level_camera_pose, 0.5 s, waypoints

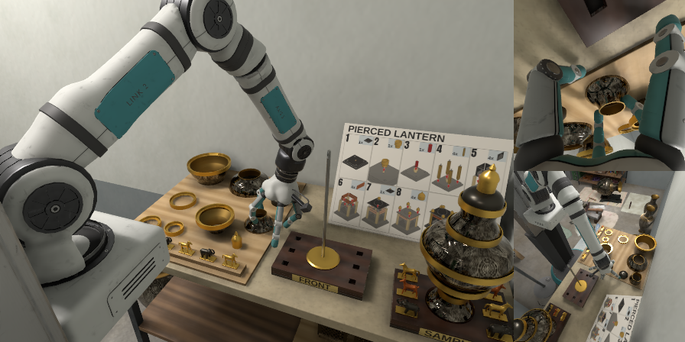R 13 603 812, -27 96 8, -92 -28 26, 81, tips 0 -46 146, 104 -34 136, 30 39 146, -30 39 146, -106 -34 135. Base. Camera 641, -2 48 88, 100 5 0
R503651453473596508408472526081t500500500i500500500m500500500r500500500l500500500 B500500500

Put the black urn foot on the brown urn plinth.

R503645453473596508408472526077i498501501m497499500r503498499l504501503
